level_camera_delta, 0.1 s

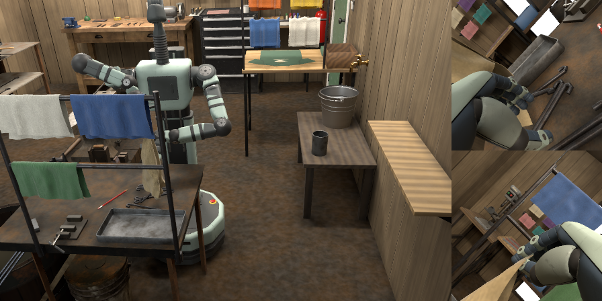R -342 654 1403, 24 77 -59, 13 -63 -76, 0, tips 11 44 100, 19 44 105, 3 44 104, -11 41 102. L -387 938 1497, -13 95 -27, 8 29 95, 41, tips 12 -12 105, 18 -66 105, 3 -66 105, -10 -67 102. Base. Camera 1724, -2 47 88, 100 4 0

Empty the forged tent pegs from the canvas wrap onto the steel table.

R500500500t505518489i497485492m501495497r500500500 L498491498502498493501t500500500i500501500m500500500r500500500 B500500500
